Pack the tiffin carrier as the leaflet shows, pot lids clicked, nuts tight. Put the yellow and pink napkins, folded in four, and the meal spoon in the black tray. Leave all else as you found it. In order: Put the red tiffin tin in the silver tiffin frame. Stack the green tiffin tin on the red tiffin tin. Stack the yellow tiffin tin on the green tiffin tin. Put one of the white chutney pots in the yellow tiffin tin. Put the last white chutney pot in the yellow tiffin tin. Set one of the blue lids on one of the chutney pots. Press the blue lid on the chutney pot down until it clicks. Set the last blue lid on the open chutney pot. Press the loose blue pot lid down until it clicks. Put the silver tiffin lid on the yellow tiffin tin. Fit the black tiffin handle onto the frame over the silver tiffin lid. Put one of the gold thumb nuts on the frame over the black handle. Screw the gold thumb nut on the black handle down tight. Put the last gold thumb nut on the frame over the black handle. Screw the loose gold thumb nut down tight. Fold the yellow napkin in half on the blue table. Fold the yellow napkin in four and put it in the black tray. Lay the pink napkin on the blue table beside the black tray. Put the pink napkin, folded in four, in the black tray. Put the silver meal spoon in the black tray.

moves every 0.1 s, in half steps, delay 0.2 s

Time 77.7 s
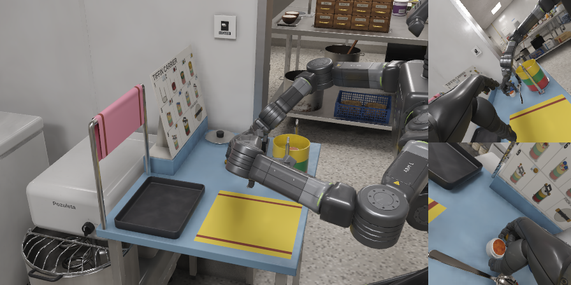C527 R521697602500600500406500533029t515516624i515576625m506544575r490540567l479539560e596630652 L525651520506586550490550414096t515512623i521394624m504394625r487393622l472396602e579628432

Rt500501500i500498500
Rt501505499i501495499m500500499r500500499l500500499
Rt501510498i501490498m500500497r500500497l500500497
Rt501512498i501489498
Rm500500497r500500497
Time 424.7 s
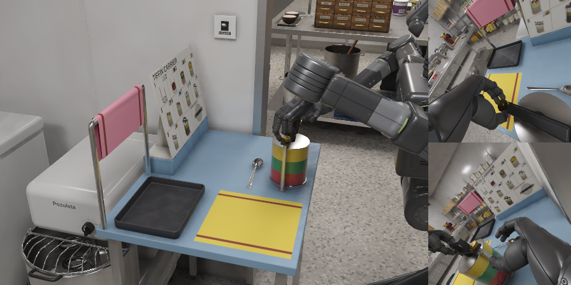C527 R578661621460521411409500541040t515520624i524575625m506574625r490541566l479539559e681617683 L554654568500600500592500540020t515474624i524438625m506440625r490459563l479461557e555585506

L500498500502558499500i499506498
L500498500500578500500t501488497i499507498m499506498r500500497l500500498
L500498500500590500500r500500497l500500498e495512418
L500498500502594499500m500507498l500500498
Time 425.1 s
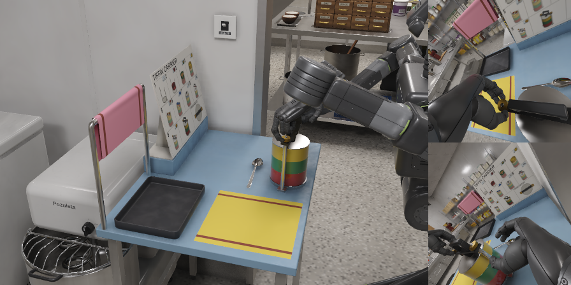C527 R578661621460521411409500541040t515520624i524575625m506574625r490541566l479539559e681617683 L554654569500600500600500504019t515473624i524438625m506440625r490460560l479461554e553586497

L502498499502596499500i499508498r500499498l500499498e503526404
L502500499500596500500t501488497r500499498
L503498501501590502500t500487497l500499499
L504498500502578499500t500485496i499509497m499508496r499499499l500499499e507528443
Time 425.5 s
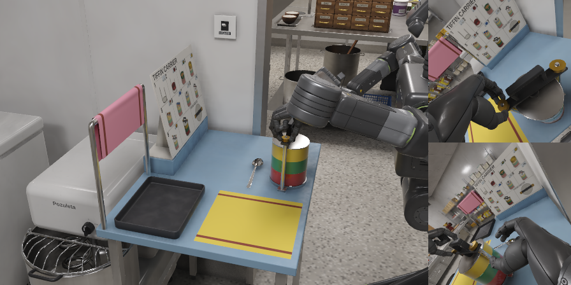C527 R578661621460521411409500541040t515520624i524575625m506574625r490541566l479539559e681617683 L554654569500600500580499440019t515473624i524438625m506440625r490459557l479460552e554591478

L504498499502558499500t501484496
L504498499502532499500r499499499l500499499
Lr500498499
hold
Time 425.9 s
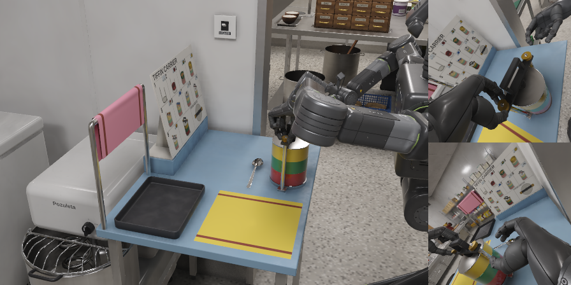C527 R578661621460521411409500541040t515520624i524575625m506574625r490541566l479539559e681617683 L554654569500600500548500412019t515473624i524438625m506440625r490458556l478459551e555595469

hold
Lt501490497i499506498m500505498
Lt500498500i500501500m500501500r500501500
Lt500501500i500499500m500499500
Lt500501500i500499500m500499500
Lt500502500i500498500m500498500
Lt500502500i500498500m500498500
Lt500503500i500497500m500497500
Lt500501500m500497499
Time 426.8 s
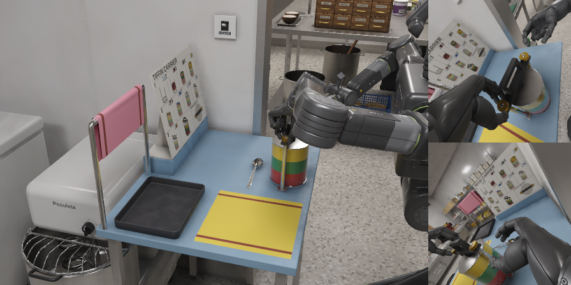C527 R578661621460521411409500541040t515520624i524575625m506574625r490541566l479539559e681617683 L554653569500600501548500412026t514476624i524434625m506436626r490458556l478458550e555595469

hold
Lt501499500i500498500m500496500r500501502l500501502
L499500496500498500500r500501503l501502505
L499500496500490500500t501499500r500502507l500501504
L499500498500476500500m501499500r500501506l501501506
L499500498498452501500
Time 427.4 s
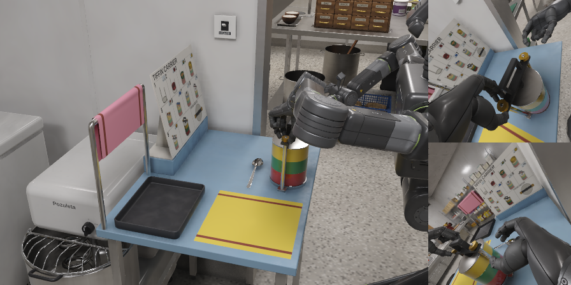C527 R578661621460521411409500541040t515520624i524575625m506574625r490541566l479539559e681617683 L554654569500600500549500413029t515476624i524432625m506432625r490459558l478460554e555595470

L499500498498428501500r500500503l501501504e494466554
L499498498500406500500l500500502
L499498498500392500500r500500502l500500501
L499500496500386500500e500468614
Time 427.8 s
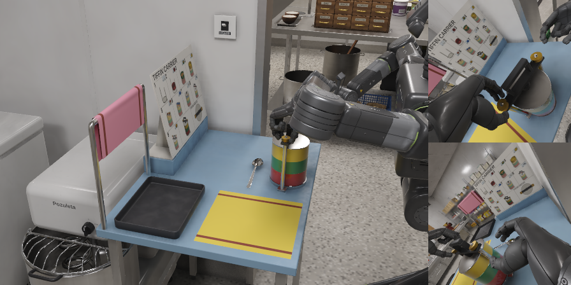C527 R578661621460521411409500541040t515520624i524575625m506574625r490541566l479539559e681617683 L554654569500600500579500439029t515476624i524431625m506431625r490460564l479461559e553590480

L499498496500388500500
L499498496498400501500
L500498496498420501500
L500500496498456501500e506496541
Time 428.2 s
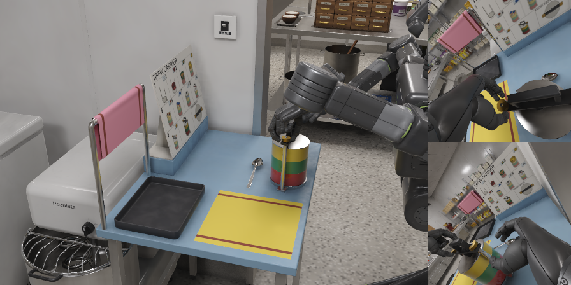C527 R578661622460521411409500541040t515520624i524575625m506574625r490541566l479539559e681617683 L554654569500600501599500513030t515476624i524431625m507431625r490460566l479461559e554586501

hold
L500498496499498498500
Lt500496500i500504500m500504500
Lt500495500i500505500m500505500
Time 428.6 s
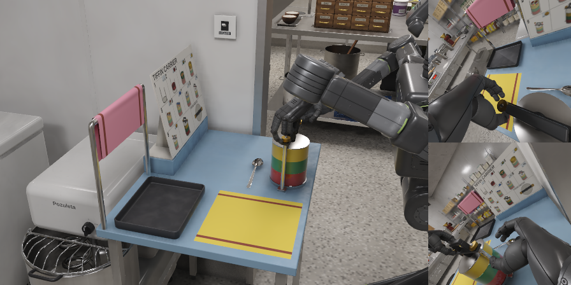C527 R578661621460521411409500541040t515520624i524575625m506574625r490541566l479539559e681617683 L554654569500600500592500540030t515476624i524431625m507431625r490460566l479461559e554585506

Li500506500m500505500
Lt500501500i500506500m500505500
Li500501500m500505500
L499500498m500505500
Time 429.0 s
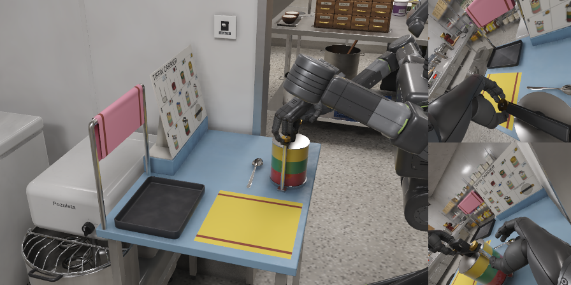C527 R578661622460521411409500541040t515520624i524575625m506574625r490541566l479539559e681617683 L554654569500600500592500540023t515474625i524436626m507436625r490460566l479461559e554585506

Lm500503500
Lt501493499i499505499m500501499
Lt501489498i499507499m499504498r500500497l500500497
Lt501488497i499507498l501500497
L499498498500508500500t501488497i499508497m500506497r500500497
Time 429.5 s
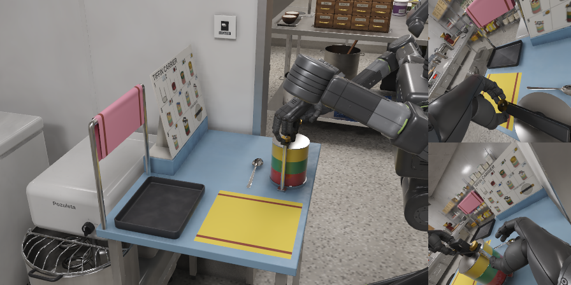C527 R578661621460521411409500541040t515520624i524575625m506574625r490541566l479539559e681617683 L554654568500600500592500540021t515474624i524438626m506439625r490460565l479461559e554585506

L499500498500532500500r500500497l501499498
L500498500502558499500l501500498
L500498500502580499500t501488497r500500497l500500498e494506431
L500498500502590499500r500500497l500500498
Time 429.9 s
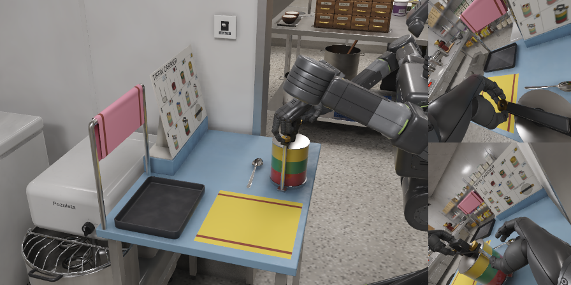C527 R578661622460521411409500541040t515520624i524575625m506574625r490541566l479539559e681617683 L554654569501600500598500519019t515473624i524438625m507440625r490460561l479460555e554586501

L502498499503594501500e500516409
L503498501501596502500m499505498r500499497l500499498
L503498501500596500500l500499498
L504498499500590500500t502486497i498509498m499506498
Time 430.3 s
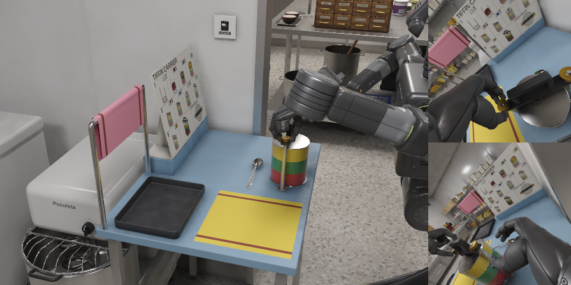C527 R578661621460521411409500541040t515520624i524575625m506574625r490541566l479539559e681617683 L554654569500600500589500454019t514473624i524438625m506440625r490460558l479460553e553589483

L504498499502578499500t503484496i498510497m500507497r499499499l500499499e508528439
L502498499502558499500i498511497
L502498499502532499500m500508497r499499499
Lr500498499
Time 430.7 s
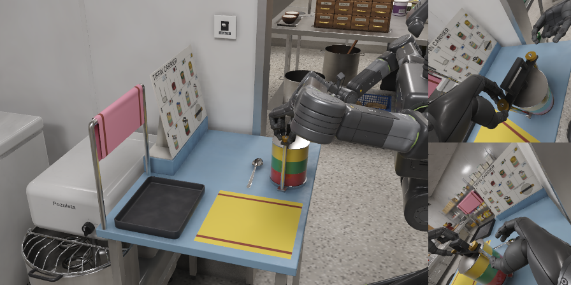C527 R578661621460521411409500541040t515520624i524575625m506574625r490541566l479539559e681617683 L554654569500600500552500414019t515472624i524438626m506440625r490458556l478459551e554595470

Lt501486496m500506497
Lt502484495m500507497
Lt502485496i498510497m500506497
Lt501493499i499504499m500503499
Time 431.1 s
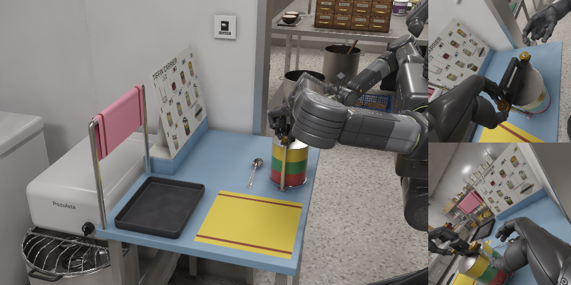C527 R578661621460521411409500541040t515520624i524575625m506574625r490541566l479539559e681617683 L554654569500600501547500412019t514473624i524438626m506440625r490457556l478458551e555596469

Lt501500500i500499500m499500500
Lt500501500i500499500m500499500
Lt501501500i500498500m500498500
Lt501502500i500498500m500498500
Lt501504500i500496500m500496500
Li500495500m500493500r500501502l500501502
Lt500501500r500502506l501502505
Lt500498500r500502504l500501504
